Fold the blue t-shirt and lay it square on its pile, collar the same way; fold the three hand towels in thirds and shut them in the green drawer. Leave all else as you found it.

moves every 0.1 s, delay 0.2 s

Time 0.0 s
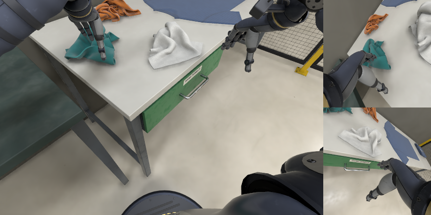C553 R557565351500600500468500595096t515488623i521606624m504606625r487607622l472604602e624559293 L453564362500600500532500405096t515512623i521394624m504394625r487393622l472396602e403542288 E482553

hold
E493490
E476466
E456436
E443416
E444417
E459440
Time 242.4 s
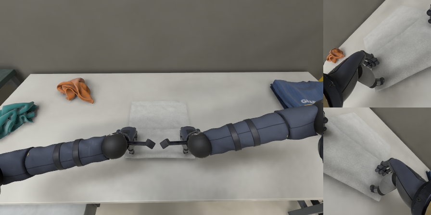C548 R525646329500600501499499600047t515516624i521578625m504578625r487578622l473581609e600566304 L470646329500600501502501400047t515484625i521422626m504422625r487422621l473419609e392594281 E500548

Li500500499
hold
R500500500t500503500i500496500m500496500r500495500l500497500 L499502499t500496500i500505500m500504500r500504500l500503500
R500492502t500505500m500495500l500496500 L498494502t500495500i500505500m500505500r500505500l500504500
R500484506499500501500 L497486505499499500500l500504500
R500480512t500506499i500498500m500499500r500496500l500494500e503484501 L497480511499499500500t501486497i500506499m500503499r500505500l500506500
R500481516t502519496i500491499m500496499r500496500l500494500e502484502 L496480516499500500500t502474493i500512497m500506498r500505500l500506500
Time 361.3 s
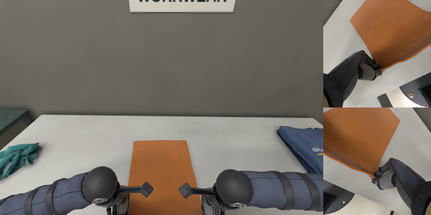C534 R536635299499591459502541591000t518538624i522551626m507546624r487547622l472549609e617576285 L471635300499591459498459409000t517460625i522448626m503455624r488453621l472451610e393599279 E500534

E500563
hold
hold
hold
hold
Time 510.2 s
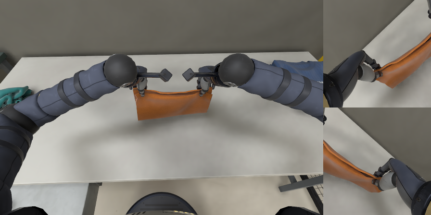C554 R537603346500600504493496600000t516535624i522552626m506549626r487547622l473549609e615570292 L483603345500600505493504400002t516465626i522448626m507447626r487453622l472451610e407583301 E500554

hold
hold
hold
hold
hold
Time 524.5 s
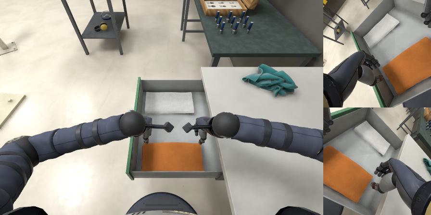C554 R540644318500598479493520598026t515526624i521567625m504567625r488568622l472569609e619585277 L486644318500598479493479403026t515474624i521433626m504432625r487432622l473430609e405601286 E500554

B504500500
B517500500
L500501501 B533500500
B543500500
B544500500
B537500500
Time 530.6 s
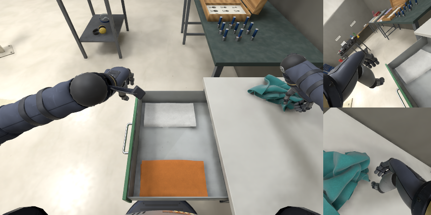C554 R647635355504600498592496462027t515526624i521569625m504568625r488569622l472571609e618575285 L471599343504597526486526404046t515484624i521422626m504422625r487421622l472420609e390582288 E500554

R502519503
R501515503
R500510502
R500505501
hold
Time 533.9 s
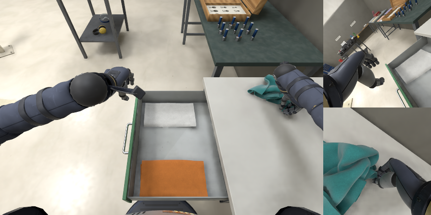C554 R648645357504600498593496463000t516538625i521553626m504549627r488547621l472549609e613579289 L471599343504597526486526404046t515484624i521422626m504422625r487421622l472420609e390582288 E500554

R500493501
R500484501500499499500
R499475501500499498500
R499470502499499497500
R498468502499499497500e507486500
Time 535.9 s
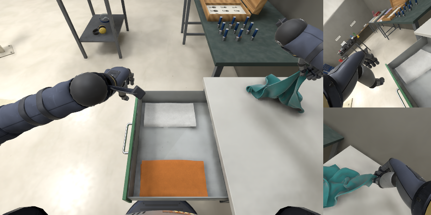C554 R633591359533594499594467495000t516539625i521554627m504549627r488547621l472549609e623556286 L471599343504597526486526404046t515484624i521422626m504422625r487421622l472420609e390582288 E500554

R483473497500492495500e501469497
R483472496501492495500e500472497
R482473496500492494500e498473498
R482474495500492494500e497471497
R481474495500492495500e496470496
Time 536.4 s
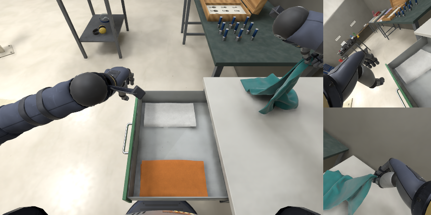C554 R625575357543590506589456509000t516539625i521554627m504549627r488547621l472549609e624540284 L471599343504597526486526404046t515484624i521422626m504422625r487421622l472420609e390582288 E500554

R481475495500492495500e496474496
R485480496500494496500e496482498
R490486497500496497500e497487498
R495493499
L500500500
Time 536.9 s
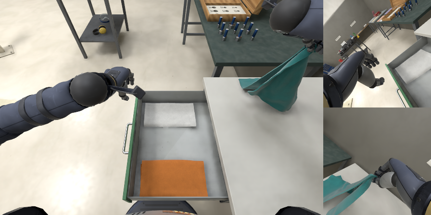C554 R616563355550585513583448521000t517540625i521555627m504549627r488547621l472549609e622526283 L471599343504597526486526404046t515484624i521422626m504422625r487421622l472420609e390582288 E500554

R500500500500500500500
hold
hold
hold
hold
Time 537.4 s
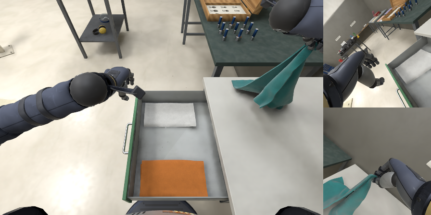C554 R615562355551585513582447522000t517540625i521555627m504549627r488547621l472549609e622524282 L471599343504597526486526404046t515484624i521422626m504422625r487421622l472420609e390582288 E500554

hold
hold
hold
hold
hold
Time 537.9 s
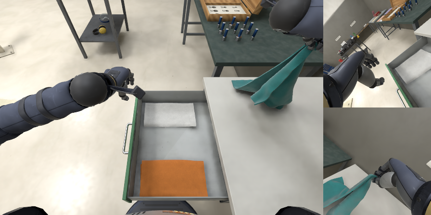C554 R615562355551585513582447522000t517540625i521555627m504549627r488547621l472549609e622524282 L471599343504597526486526404046t515484624i521422626m504422625r487421622l472420609e390582288 E500554

hold
hold
hold
hold
hold
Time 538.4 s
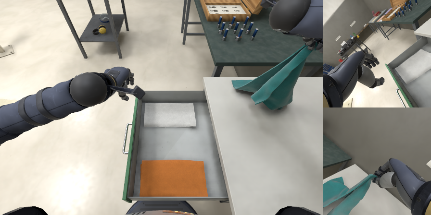C554 R615562355551585513582447522000t517540625i521555627m504549627r488547621l472549609e622524282 L471599343504597526486526404046t515484624i521422626m504422625r487421622l472420609e390582288 E500554

hold
hold
hold
hold
hold
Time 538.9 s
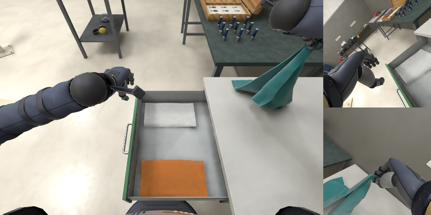C554 R615562355551585513582447522000t517540625i521555627m504549627r488547621l472549609e622524282 L471599343504597526486526404046t515484624i521422626m504422625r487421622l472420609e390582288 E500554

R498492500501499499500e499495499
R497484499501498497500e497487497
R496477498501498495500e495481496
R495471497502498495500e493478495
R495469496502498495500e493477494
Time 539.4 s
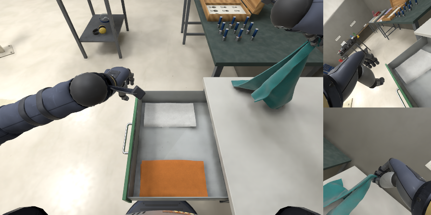C554 R614557355553583515580445523000t517540625i521555627m504549627r488547621l472549609e621522282 L471599343504597526486526404046t515484624i521422626m504422625r487421622l472420609e390582288 E500554

R495469496501498494500t504541477e493478493
R496470495501499494500e493480493
R496470495502499494500e494482492
R495469495502498494500e495483491
R495470494502498495500e495484490
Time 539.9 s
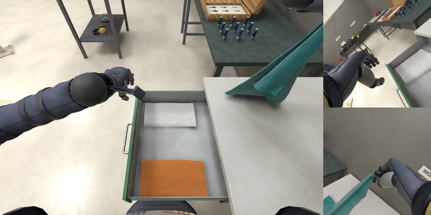C554 R612540353561577519573436523000t517540625i521555627m504549627r488547621l472549609e618510278 L471599343504597526486526404046t515484624i521422626m504422625r487421622l472420609e390582288 E500554

R496470493502498495500e496485489
R496470493501498496500e496486489
R496470492501499497500e496486489
R497470491501499497500e496487489
R497471490501499497500e497488488
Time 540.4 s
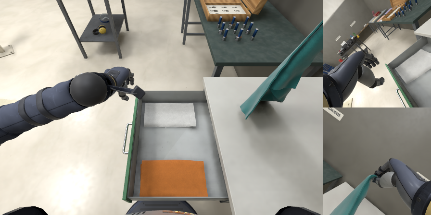C554 R610522349567570524566429524000t517540625i521555627m504549627r488547621l472549609e615500271 L471599343504597526486526404046t515484624i521422626m504422625r487421622l472420609e390582288 E500554

R496471489501499497500e497489488
R496471489501499496500e497489487
R497472489502499496500e497490487
R498478490
R498485493
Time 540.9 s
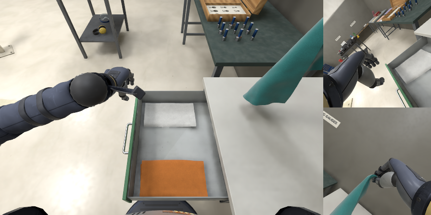C554 R608506343571565527561424523000t517540625i521555627m504549627r488547621l472549609e613494264 L471599343504597526486526404046t515484624i521422626m504422625r487421622l472420609e390582288 E500554

R499492497500500499500
hold
R500500500
hold
hold
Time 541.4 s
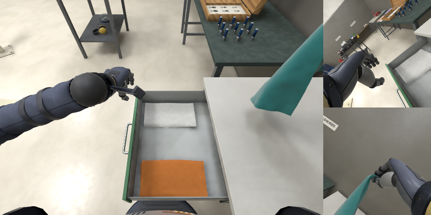C554 R608502342572564528560423523000t517540625i521555627m504549627r488547621l472549609e613493263 L471599343504597526486526404046t515484624i521422626m504422625r487421622l472420609e390582288 E500554

hold
hold
hold
hold
hold
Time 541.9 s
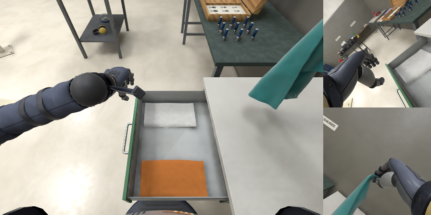C554 R608502342572564528560423523000t517540625i521555627m504549627r488547621l472549609e613493263 L471599343504597526486526404046t515484624i521422626m504422625r487421622l472420609e390582288 E500554

hold
hold
hold
hold
hold
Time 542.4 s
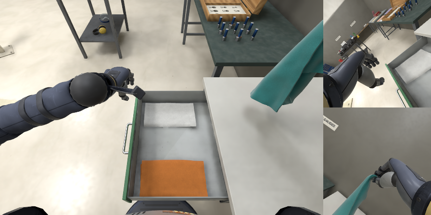C554 R608502342572564528560423523000t517540625i521555627m504549627r488547621l472549609e613493263 L471599343504597526486526404046t515484624i521422626m504422625r487421622l472420609e390582288 E500554

hold
R499499501 B500500499
L501500500 B500500498
R498500501500499500500 L502500500 B500500496
R498500501 L502500500 B500500495
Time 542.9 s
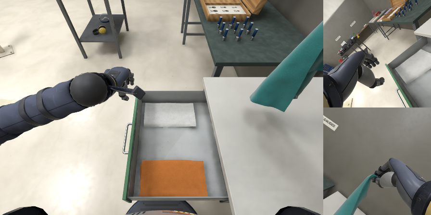C554 R608502342572564528560423523000t517540625i521555627m504549627r488547621l472549609e613493263 L471599343504597526486526404046t515484624i521422626m504422625r487421622l472420609e390582288 E500554

R498500501 L503500500500501500500 B500500493
R496500503500499500500 L503500501 B500500492
R495499504 L502500501 B500500491
R494499505500498500500 L502500500 B500500490
R492500506 L502499500500501500500 B500500489
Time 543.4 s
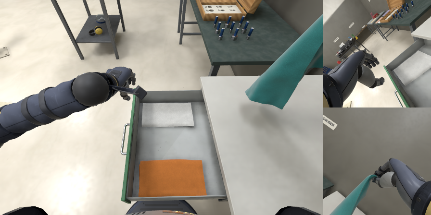C554 R606502343571564529559423524000t517540625i521555627m504549627r488547621l472549609e612492264 L472599343504597526485526405046t515484624i521422626m504422625r487421622l472420609e390582288 E500554

R491500506501498500500 L502499500 B500500488
R490500507501498500500 L502500501e500497502 B500500487
R490499508500497500500 L502500501 B500500486
R489500509500497500500 L502500500 B500500485
R488500509500497500500 L503500500500501500500 B500500483
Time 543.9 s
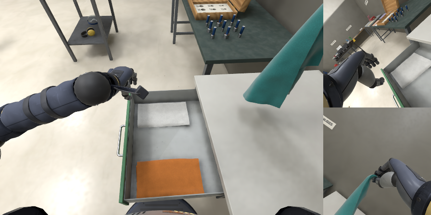C554 R602502347570564532559423526000t517540625i521555627m504549627r488547621l472549609e609491267 L473599344504597526484526405046t515484624i521422626m504422625r487421622l472420609e391582289 E500554

R487499509500497500500e490495506 B500500482
R485500510500497500500e489495506 L502500500 B500500482
R483500510500497500500e489496508 B500500481
R483499511500496500500 L501499500 B500500480
R483499511500496500500 L501499501500501500500 B500500480
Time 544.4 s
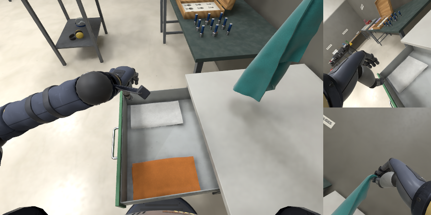C554 R594502352568564535557423529000t517540625i521555627m504549627r488547621l472549609e604489271 L475599344504597526484526405046t515484624i521422626m504422625r487421622l472420609e392582290 E500554

R482500511500496500500 L502500500 B500500479
R481500512500496500500 B500500478
R480500512500495500500 L502500500 B500500477
R479500511500495500500e486496508 B500500477
R478499511501496500500 B500500477
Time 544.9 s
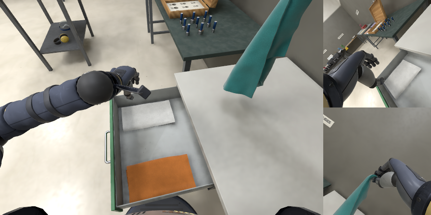C554 R584502359565564540555423534000t517540625i521555627m504549627r488547621l472549609e598488277 L475599344504597526483526405046t515484624i521422626m504422625r487421622l472420609e392582290 E500554

R477499511501495500500 B500500477
R476500511500495500500 L501500500 B500500476
R477500511500495500500 B500500475
R477500511500495500500 B500500475
R476499510500495500500e483497507 L501500500500501500500 B500500475
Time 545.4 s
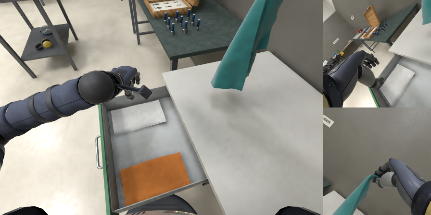C554 R571502366562564546551423538000t517540625i521555627m504549627r488547621l472549609e591487282 L476599344504597526483526405046t515484624i521422626m504422625r487421622l472420609e393582290 E500554

R475499510500495500500 B500500476
R474499509501495500500 B500500476
R474500509501495500500 B500500476
R475500509500495500500 B500500475
R475500508500495500500 B500500475
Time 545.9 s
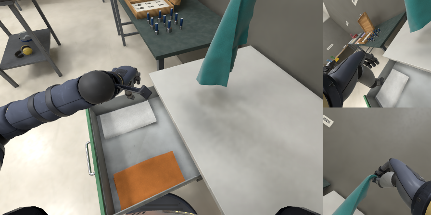C554 R557502372557564552548423542000t517540625i521555627m504549627r488547621l472549609e582487287 L476599344505597526482526405046t515484624i521422626m504422625r487421622l472420609e393582290 E500554

R475500507500495500500e483499505 B500500476
R474500507500495500500e483498505 L499499499 B500500477
R473499507500495500500e484500506 L498499499 B500500477
R474499506500495500500e484501506 L499500500500499500500 B500500478
R476500505501495500500e485501504 L500501500 B500500478
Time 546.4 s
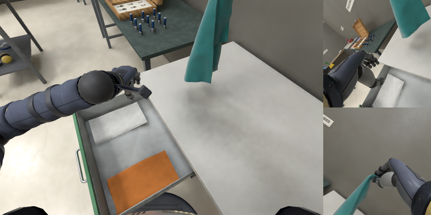C554 R543502376552564556544423547000t517540625i521555627m504549627r488547621l472549609e573487290 L476599344505597526482526405046t515484624i521422626m504422625r487421622l472420609e392582290 E500554

R477500505501495500500 L499500500 B500500479
R477500504500495500500 B500500479
R476499503500496500500 L499499499 B500500480
R477499503500496500500 L499500499 B500500481
R478500503500496500500 L498500499 B500500482
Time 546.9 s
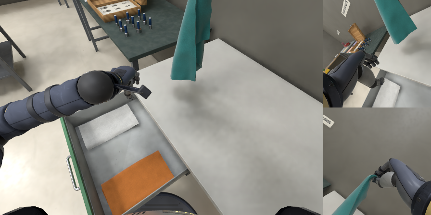C554 R530502379547564561539423551000t517540625i521555627m504549627r488547621l472549609e565488293 L475599344504597526483526405046t515484624i521422626m504422625r487421622l472420609e392582290 E500554

R479500503500496500500 L498500499 B500500483
R480500502501496500500e487500501 L498500499500499500500 B500500484
R481500501501496500500e487500500 B500500484
R482499501500497500500e489501501 L499499500 B500500485
R483499501500497500500e489502502 L498499500 B500500487
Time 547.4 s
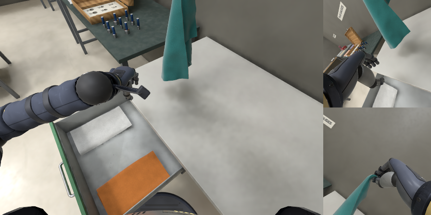C554 R517502381542564564535423553000t517540625i521555627m504549627r488547621l472549609e558489295 L474599344504597526484526405046t515484624i521422626m504422625r487421622l472420609e392582290 E500554

R484500501500497500500e490501501 L497500500 B500500488
R485500500500497500500 L497500499500499500500 B500500489
R487499500500497501500 L498500499 B500500490
R488499500 L498500499 B500500491
R489500500500498500500 L498500499 B500500493
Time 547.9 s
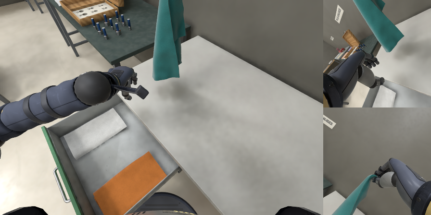C554 R509502382539564566532423555000t517540625i521555627m504549627r488547621l472549609e552490295 L473599343504597526484526405046t515484624i521422626m504422625r487421622l472420609e391582289 E500554

R490500500 L498500499 B500500494
R491500500501498500500 L498500499500499500500 B500500495
R493500499 L498499499 B500500496
R495500499500499500500 L498499499
R496499500 L497500499500499500500
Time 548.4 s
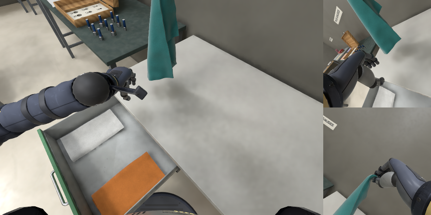C554 R503502382536564568531423556000t517540625i521555627m504549627r488547621l472549609e549491296 L472599343504597526485526405046t515484624i521422626m504422625r487421622l472420609e391581289 E500554

R496499500500499500500
L498500500
R499500499 L498500500
hold
hold
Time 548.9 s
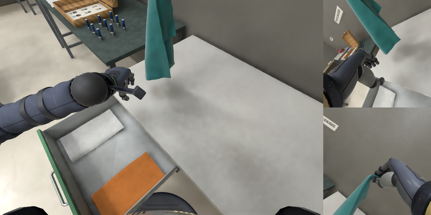C554 R501502382535564568530423557000t517540625i521555627m504549627r488547621l472549609e548491296 L471599343503597526486526404046t515484624i521422626m504422625r487421622l472420609e390581288 E500554

hold
hold
hold
hold
hold
